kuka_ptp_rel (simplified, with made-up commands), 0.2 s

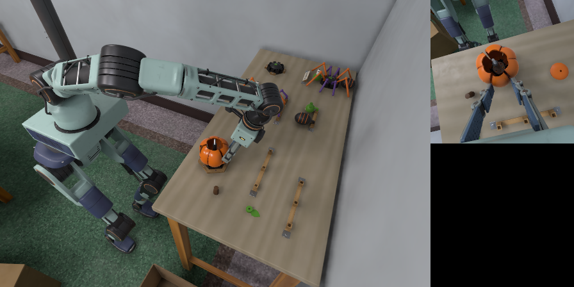R joints 11 61 48 70 -33 83 -146, 544 148 890, -32 1 -95, 0 100 1, 47. Torso joints 336. Base. Camera 720 -367 1569, -27 59 -76, 90 43 1

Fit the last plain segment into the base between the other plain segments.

GRIP(61.7)
